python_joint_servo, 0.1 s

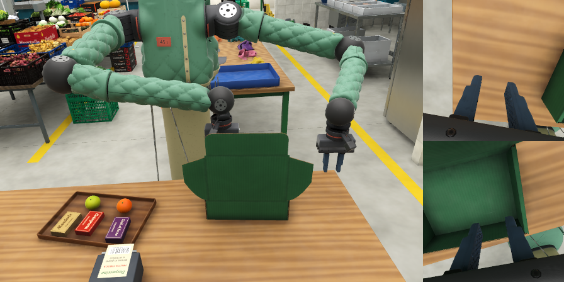R joints 86 11 -100 98 -97 79 -86, 673 186 194, 1 0 -100, -11 -99 0, 32. L joints 49 71 -60 101 75 -83 22, 703 553 144, 0 0 -100, -10 -99 0, 32. Torso joints 803. Base. Camera 1618 161 778, -88 -1 -48, 2 100 -6
right.servo_j([1.492, 0.193, -1.750, 1.714, -1.695, 1.382, -1.496])
right.gripper.move(0.032)
left.servo_j([0.848, 1.241, -1.044, 1.769, 1.316, -1.446, 0.383])
left.gripper.move(0.032)
torso.move(0.803)
base.move(0.000, 0.000, 0.000)

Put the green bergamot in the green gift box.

right.servo_j([1.493, 0.199, -1.750, 1.720, -1.697, 1.380, -1.494])
left.servo_j([0.850, 1.241, -1.043, 1.775, 1.314, -1.448, 0.388])
